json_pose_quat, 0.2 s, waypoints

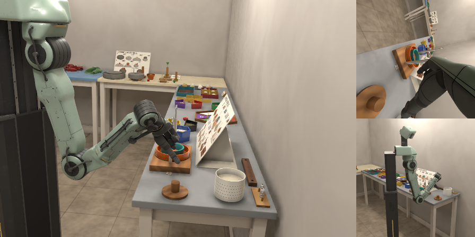R 431 284 142, 45 38 -81, -63 77 1, 79, tips 19 -11 148, 19 122 149, 8 53 89, -13 49 80. Base. Camera 1039 -694 632, -50 82 -29, 84 54 5
{"arm": {"position": [0.431, 0.284, 0.142], "rotation": [0.289, -0.319, 0.896, 0.108], "gripper": 0.079, "thumb": [0.019, -0.011, 0.148], "index": [0.019, 0.122, 0.149], "middle": [0.008, 0.053, 0.089], "ring": [-0.013, 0.049, 0.080]}, "base": [0.000, 0.000, 0.000]}

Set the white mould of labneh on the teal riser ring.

{"arm": {"position": [0.483, 0.287, 0.149], "rotation": [0.288, -0.314, 0.899, 0.104], "index": [0.019, 0.123, 0.150], "ring": [-0.013, 0.049, 0.079]}}
